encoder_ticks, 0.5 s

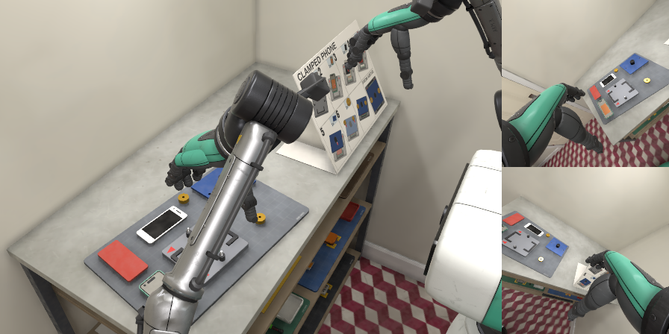R joints 138 55 -62 94 -90 115 -142, 452 -270 410, 0 0 -100, 100 0 0, 96, tips 15 -12 123, 21 106 124, 4 106 125, -13 107 122, -28 104 102. L joints 128 36 -57 100 83 -116 59, 467 118 365, 0 0 -100, -100 0 0, 96, tips 15 12 123, 21 -106 124, 4 -106 125, -13 -107 122, -28 -104 102. Torso joints 152. Base. Camera 119 421 795, 53 -56 -64, -73 -68 -1
3613,2677,1342,3119,1020,3356,436,96,15,-12,123,21,106,124,4,106,125,-13,107,122,-28,104,102,3500,2459,1395,3187,2988,733,2722,96,15,12,123,21,-106,124,4,-106,125,-13,-107,122,-28,-104,102,152,0,0,2048

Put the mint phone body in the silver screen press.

3615,2676,1342,3119,1020,3358,437,96,15,-12,123,21,106,124,4,106,125,-13,107,122,-28,104,102,3501,2460,1396,3188,2990,732,2722,96,15,12,123,21,-106,124,4,-106,125,-13,-107,122,-28,-104,102,152,78,-3,2002
